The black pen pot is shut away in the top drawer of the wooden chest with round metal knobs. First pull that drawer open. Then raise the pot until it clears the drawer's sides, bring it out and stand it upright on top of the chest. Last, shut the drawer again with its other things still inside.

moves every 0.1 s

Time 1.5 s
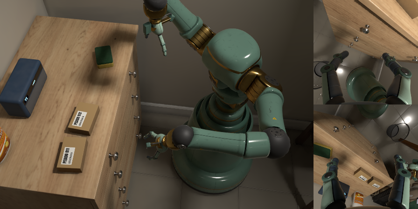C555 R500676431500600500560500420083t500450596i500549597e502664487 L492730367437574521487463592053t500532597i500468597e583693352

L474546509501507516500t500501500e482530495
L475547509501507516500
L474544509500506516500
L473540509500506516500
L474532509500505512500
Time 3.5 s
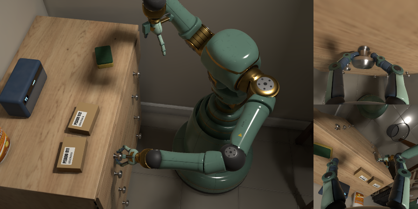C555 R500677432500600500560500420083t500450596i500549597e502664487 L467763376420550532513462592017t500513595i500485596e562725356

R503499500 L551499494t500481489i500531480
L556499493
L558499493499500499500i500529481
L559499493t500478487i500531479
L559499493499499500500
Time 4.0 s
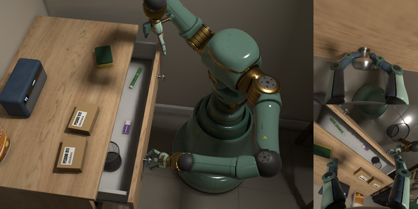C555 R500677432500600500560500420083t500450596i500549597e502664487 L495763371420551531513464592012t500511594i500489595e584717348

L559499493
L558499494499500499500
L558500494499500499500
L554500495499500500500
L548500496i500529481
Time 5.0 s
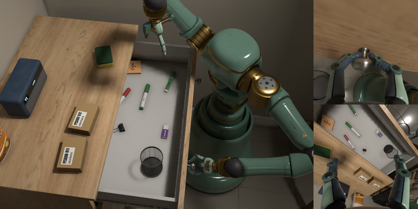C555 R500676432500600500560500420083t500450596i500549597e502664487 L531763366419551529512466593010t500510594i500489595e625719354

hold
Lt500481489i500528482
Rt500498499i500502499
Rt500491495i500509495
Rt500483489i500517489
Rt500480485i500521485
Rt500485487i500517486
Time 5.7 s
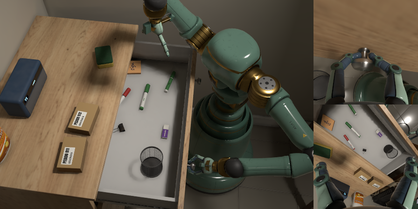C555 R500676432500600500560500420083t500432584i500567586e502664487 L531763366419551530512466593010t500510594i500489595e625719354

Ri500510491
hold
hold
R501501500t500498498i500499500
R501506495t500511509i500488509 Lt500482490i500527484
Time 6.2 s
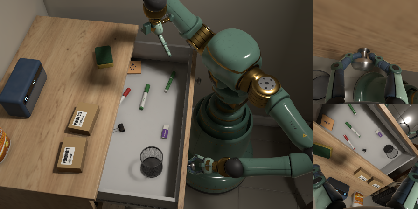C555 R500677431500600500560500420083t500429581i500570583e502664487 L531763366419551530512466593010t500510594i500489595e625719354

R501514488499500501500t500511509i500488510 Lt500483490i500526485
R502523479498499502500i500490507
R502530472498499502500i500495504 Lt500483491i500525486
R502533468498499502500t500505503i500498501e494506480 Lt500484491
R502534466497499503500t500503501i500498501e496506477
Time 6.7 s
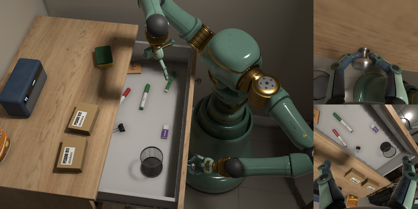C555 R500692417497600497561500421083t500442591i500559591e499667480 L531763366419551530512466593011t500510594i500488595e625719354

R502534464497499503500i500498501e496508473
R501533463497499502500e497509469
R501531462497499503500
R502530462498499504500 Li500524487
R502528460498498503500
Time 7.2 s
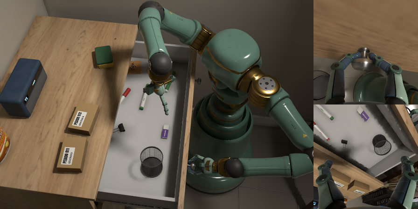C555 R500710395491599493563500422083t500443591i500557592e498671464 L531763366419551530512466593011t500510594i500488595e625719354

R501527459497498503500
R501528460497498503500
R501529462497498503500e509518464
R499533466497499503500e509519468
R497537472497499503500
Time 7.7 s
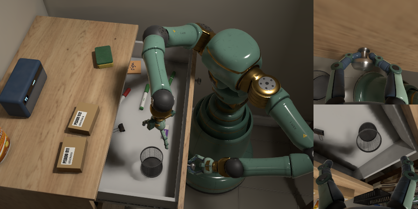C555 R499728374486598487565500424083t500443591i500557592e501681444 L531763366419551530512466593011t500510594i500488595e625719354

R496540481
R495539490
R496530497500500501500
R498519500
R499509501
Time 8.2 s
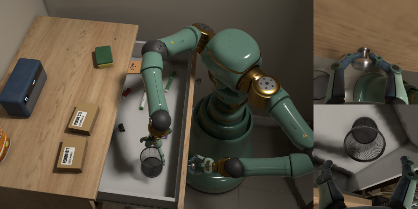C555 R497744369485598487566500425083t500443591i500557592e500691438 L531763366419551530512466593011t500510594i500488595e625719354

hold
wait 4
R502498502
hold
hold
hold
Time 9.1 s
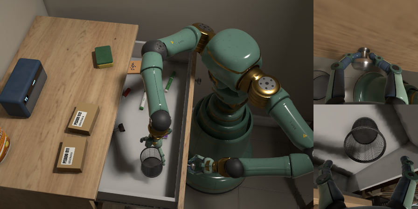C555 R497744370485598487566500425083t500443591i500557592e500691438 L531763366419551530512466593011t500510594i500488595e625719354

R500506502e501502498
R500514502
R501520501
R501523501t500504503i500494503
R500519502t500510505i500488505
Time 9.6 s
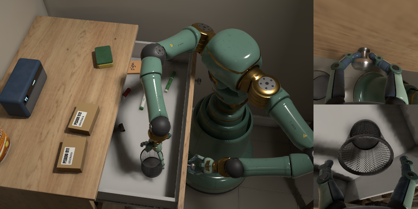C555 R497754370485598487566500425083t500445593i500555593e499694437 L531763366419551530512466593011t500510594i500488595e625719354

R501514502t500510505
R501507501t500509503i500491503
Rt500506501i500493501
Rt500502501i500493502
Rt500504502i500480503
R501498501t500513503i500468501
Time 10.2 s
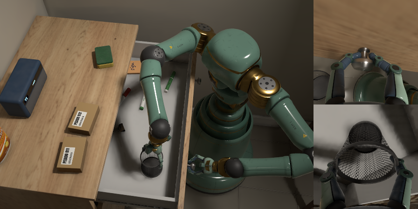C555 R497757370485598487566500425078t500453597i500542597e499696437 L531763366419551530512466593011t500510594i500488595e625719354

R500491501t500519503i500465499
R500482501t500524503i500465496
R501470502t500523503i500464495e504487501
R501460502t500521503i500463495e506482503
R501455501
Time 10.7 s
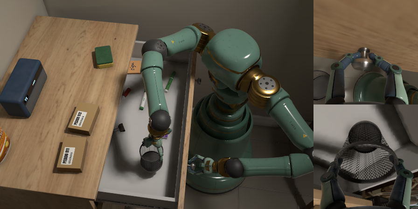C555 R497742370485598487566500425073t500457597i500541597e500690438 L531763366419551530512466593011t500510594i500488595e625719354

R501453501
R501452501t500519503i500464496
R500452501
R501455501t500518503i500466497e513488497
R501461502e514489496
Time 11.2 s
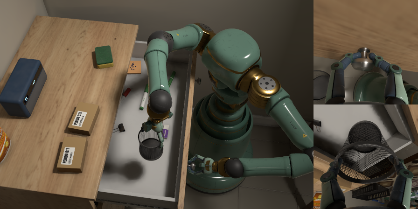C555 R497717370485598487566500425074t500457597i500541597e505682439 L531763366419551530512466593011t500510594i500488595e625719354

R501471502i500467497 L504500501
R501481501t500517503
R501490501
hold
Rt500516503i500468498
Rt500515503
Ri500469498
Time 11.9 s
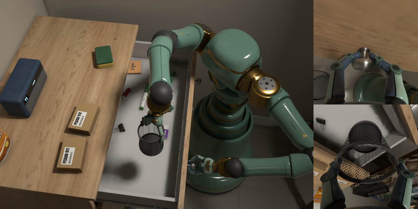C555 R497710370485598487566500425074t500456597i500542597e509680438 L531763366419551530512466593011t500510594i500488595e625719354

R500499502t500515503
R498499506
R494499514
R488499525
R482499535e477492533
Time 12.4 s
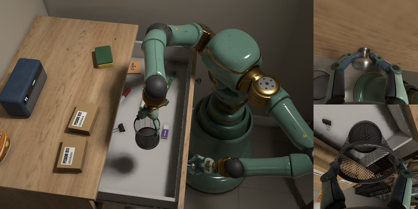C555 R492710377484598486566500425074t500456597i500542597e504678444 L531763366419551530512465593011t500510594i500488595e625719354

R478499542e477492539
R477499545e478496542
R476499546e480499542
R476498546
R476499546
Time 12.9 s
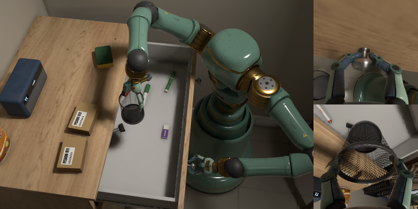C555 R479710402485598486566500425074t500456597i500542597e493675468 L531763366419551530512466593011t500510594i500488595e626719354

R476499546
R474499544e492508537
R470499541e494508532
R467499537e494510525
R462500533e494512517
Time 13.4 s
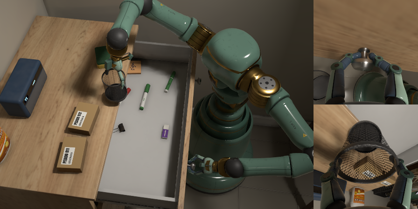C555 R462710425485598486566500425074t500456597i500541597e488680489 L531763366419551530512466593011t500510594i500488595e625719354

R461500528e495511509
R464500523t500514503i500470499e496509503
R473504516e495509500
R486512508e495508500
R495515503 L504500501500500500500
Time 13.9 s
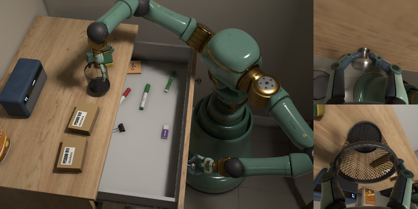C555 R447714434485598486566500425075t500456597i500541597e486685493 L531763366419551530512466593011t500510594i500488595e626719354

R500512501
R502506500t500515503i500469498
R502501500
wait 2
Rt500507502i500484501
Rt500499500i500500501
R502499500t500498500i500502500
R502498500t500496500i500503500
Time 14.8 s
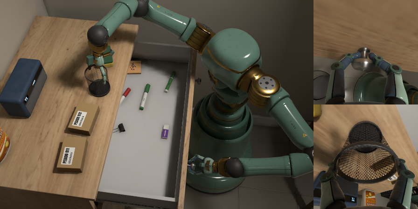C555 R447717434485598487566500425081t500453597i500545596e485686494 L531763366419551529512466593011t500510594i500488595e625719354

R501496500t500491497i500510498
R501494500t500486492i500516494
R502489500t500488492i500514494
R504483500t500496496i500506496
R508474500t500501500i500500499
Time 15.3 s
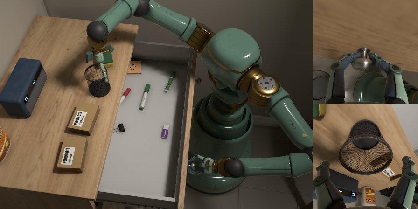C555 R448711434485598486566500425083t500440589i500559591e486685493 L531763366419551529512466593011t500510594i500488595e626719354

R512468499
R519470498t500501501e508485494
R524475497
R521482498
R515489498
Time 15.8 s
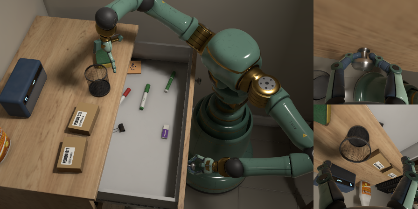C555 R457698433484598487566500425083t500441591i500558591e490678492 L531763366419551529512466593011t500510594i500488595e626719354

R508494499
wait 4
Lt500483490i500523488
R502500500
hold
R502499500
R502499500
hold
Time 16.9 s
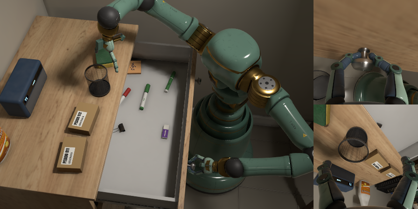C555 R458697432485598487566500425083t500441591i500558591e490678492 L531763366419551529512466593011t500510594i500488595e626719354

L503500501
L496500502
L486500503
L472500505t500487493i500523488
L457499508501500500500t500486492i500523489e452494483
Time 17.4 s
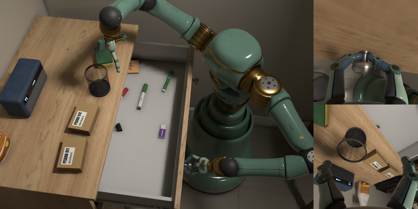C555 R460697432484598487566500425083t500441591i500558591e490678491 L524763367420552529511465593005t500507592i500490593e620719351

L445499509t500485492i500527483
L442499510501501501500t500484491i500528482
L443499510501501501500
R502499500 L445499509
L445499510501500501500
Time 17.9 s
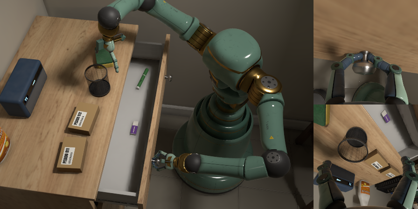C555 R459697432484598487566500425083t500441591i500558591e490678492 L495763371420552530512464592005t500507592i500491593e589716347

L444499510
L444499510502501501500
L446499509
L451499509
L457499508
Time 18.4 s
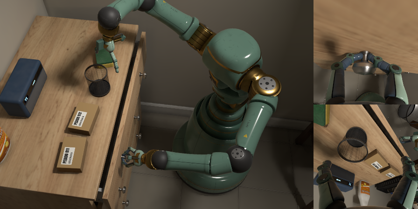C555 R459697432485598487566500425083t500441591i500558591e490678492 L468763375420551532512462592005t500507592i500491593e565724354

L467500507501500501500
L476500506
L482499504
L485499504
L490500503
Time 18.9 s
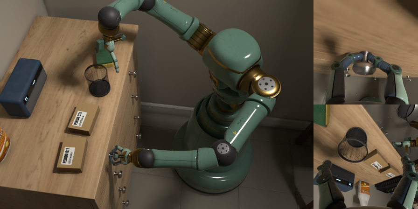C555 R459697432484598487566500425083t500441591i500558591e490678492 L459763376420551532512462592005t500507592i500491593e555729362

hold
hold
L494499503
hold
Lt500487494i500522488
L497499503t500496498i500508497
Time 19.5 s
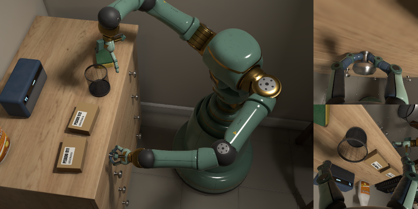C555 R459697432484598487566500425083t500441591i500558591e490678491 L458763376420551532512461591005t500507592i500491593e555729362

L500499502t500501500i500499500
L502499502t500503501i500497501e501498499
L504499502t500505501i500495501
L505499502t500521504i500480503
R502499501 L505499501t500538502i500463501
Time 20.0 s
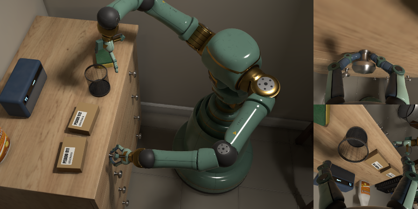C555 R458697432485598487566500425083t500441591i500558591e490678492 L459763377420550532512461591020t500515594i500484594e556728361

L507498500t500531502i500468502
L509498500t500516500i500481500
L515495499t500504500i500495500
L523492498
L533489497
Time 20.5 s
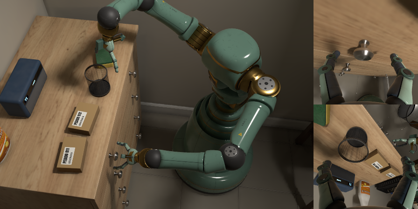C555 R458697432485598486566500425083t500441591i500558591e490678492 L466762376420550532512461591079t500545596i500455597e562724356

L538486496
L533488497
R501499500 L523492498
L512496500
hold
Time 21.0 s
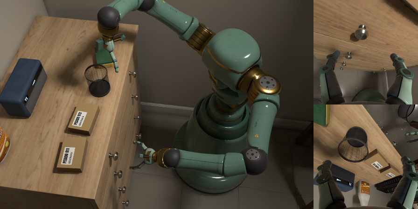C555 R458697432485598487566500425083t500441591i500558591e490678492 L480757373420550532513461591079t500545596i500455597e575717350

hold
L501499501
hold
hold
hold
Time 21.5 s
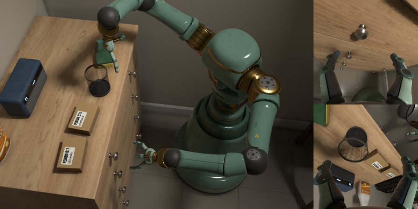C555 R458697432485598487566500425083t500441591i500558591e490678492 L480757373420550532513461591079t500545596i500455597e575718350

hold
hold
hold
hold
hold
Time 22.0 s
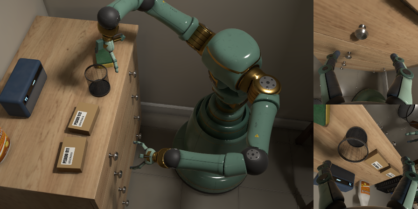C555 R458697432485598487566500425083t500441591i500558591e490678492 L480757373420550532513461591079t500545596i500455597e575718350

done
